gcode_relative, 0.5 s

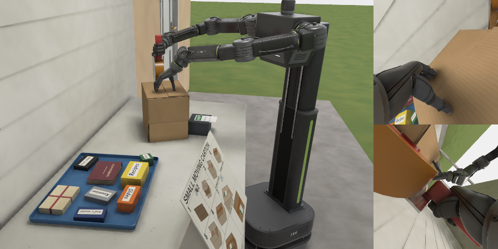R 592 -425 386, 97 22 -5, -22 96 -15, 0, tips 30 54 86, 16 27 65, 4 25 64, -7 22 63, -19 25 64. L 604 -193 246, 1 -1 -100, -92 40 -1, 75, tips 11 4 105, 18 -84 105, 4 -83 105, -11 -85 102, -23 -83 88. Base. Camera 1218 1291 746, -41 -82 -40, -90 44 1

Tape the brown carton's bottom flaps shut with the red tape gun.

T1 G91 G1 X4.0 Y15.4 Z-0.3 A0.1 B-0.1 C-0.3 S0.1
T1 M100 (thumb) 0.2 -0.8 1.2
T2 G91 G1 X0.0 Y0.0 Z0.0 A0.0 B0.0 C0.0 S78.6
T2 M100 (thumb) 1.9 0.9 -0.9
T2 M100 (index) -1.1 0.1 0.0
T2 M100 (middle) -0.4 -1.2 -0.1
M100 (base) -0.2 -0.1 0.0
